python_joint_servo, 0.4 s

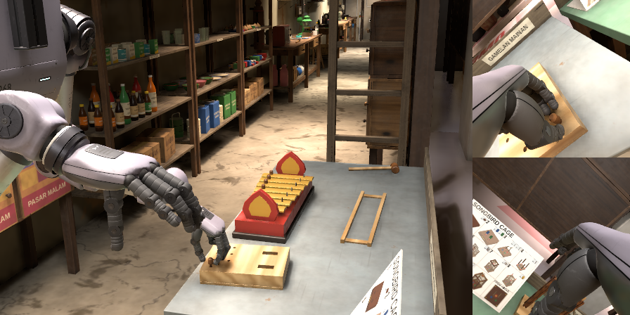R joints 11 27 132 23 -80 11, 522 -326 439, 36 1 -93, 92 14 36, 96, tips 15 -12 123, 26 105 124, 5 106 125, -16 106 122, -40 102 103. L joints -23 5 105 2 -45 3, 343 297 66, 0 0 -100, -100 -2 0, 24, tips 15 -27 124, 22 -67 125, 5 -66 125, -11 -40 66, -27 -38 59. Torso joints 638. Base. Camera 834 -909 728, -31 91 -29, 95 31 -3
right.servo_j([0.189, 0.477, 2.298, 0.409, -1.402, 0.194])
right.gripper.move(0.096)
right.move_thumb(0.015, -0.012, 0.123)
right.move_index(0.026, 0.105, 0.124)
right.move_middle(0.005, 0.106, 0.125)
right.move_ring(-0.016, 0.106, 0.122)
right.move_little(-0.040, 0.102, 0.103)
left.servo_j([-0.398, 0.082, 1.829, 0.040, -0.787, 0.055])
left.gripper.move(0.024)
left.move_thumb(0.015, -0.027, 0.124)
left.move_index(0.022, -0.067, 0.125)
left.move_middle(0.005, -0.066, 0.125)
left.move_ring(-0.011, -0.040, 0.066)
left.move_little(-0.027, -0.038, 0.059)
torso.move(0.638)
base.move(0.000, 0.000, 0.000)

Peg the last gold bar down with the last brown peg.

left.servo_j([-0.398, 0.082, 1.826, 0.040, -0.783, 0.055])
left.gripper.move(0.019)
left.move_thumb(0.015, -0.030, 0.124)
left.move_index(0.022, -0.064, 0.125)
left.move_middle(0.005, -0.062, 0.125)
left.move_ring(-0.011, -0.040, 0.065)
